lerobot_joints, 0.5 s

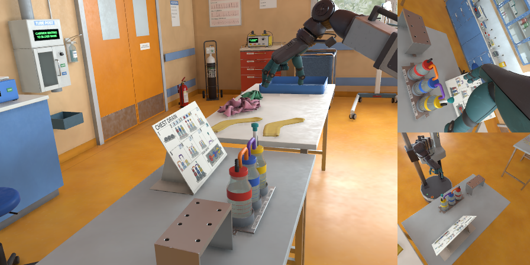R joints 18 116 92 25 -83 -60, 652 -109 1181, 19 -19 -96, 74 67 2, 93, tips 15 -10 122, 24 103 119, 7 105 123, -9 32 79, -18 32 70. Torso joints 627. Base. Camera 228 927 1374, 57 -77 -30, -82 -58 -6
{"j1.pos": 17.6, "j2.pos": 115.7, "j3.pos": 91.8, "j4.pos": 24.8, "j5.pos": -83.0, "j6.pos": -60.4, "grip.pos": 100, "thumb_x.pos": 14.8, "thumb_y.pos": -10.4, "thumb_z.pos": 121.8, "index_x.pos": 23.9, "index_y.pos": 103.3, "index_z.pos": 119.2, "middle_x.pos": 6.8, "middle_y.pos": 104.9, "middle_z.pos": 123.2, "ring_x.pos": -8.6, "ring_y.pos": 31.6, "ring_z.pos": 78.5, "little_x.pos": -17.9, "little_y.pos": 32.4, "little_z.pos": 70.1, "t1.pos": 627.2, "forward.pos": 0.0, "left.pos": 0.0, "turn_left.pos": 0.0}

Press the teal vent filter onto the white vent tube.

{"done": true}
